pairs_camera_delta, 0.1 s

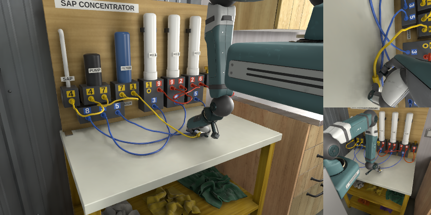R 163 119 917, 31 62 72, -87 -13 48, 3, tips 18 34 106, 19 59 107, 6 44 63. Camera 404, 1 -95 -32

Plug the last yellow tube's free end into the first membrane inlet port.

position x=+0 y=-7 z=-2 rotation rx=-0.1 ry=+0.1 rz=+0.1 grip=-3 thumb thumb_x=+1 thumb_y=+17 thumb_z=-9 index index_x=+3 index_y=-15 index_z=-8 middle middle_x=+0 middle_y=+0 middle_z=+1
